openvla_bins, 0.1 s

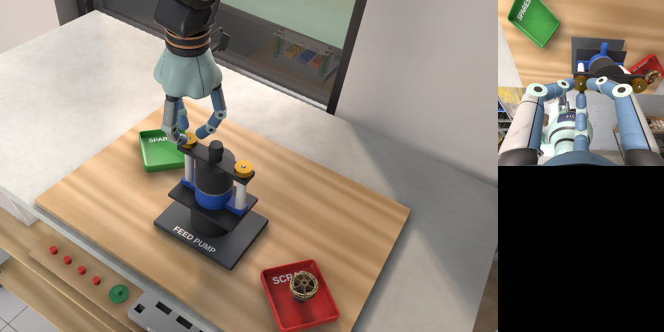R -95 -57 714, -8 70 71, 52 64 -57, 21, tips 0 -19 146, 16 9 146, -16 10 146. Camera 689, 9 -70 -71

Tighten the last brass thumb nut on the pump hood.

128 128 128 132 96 94 40 128 128 128 128 128 128 128 128 128
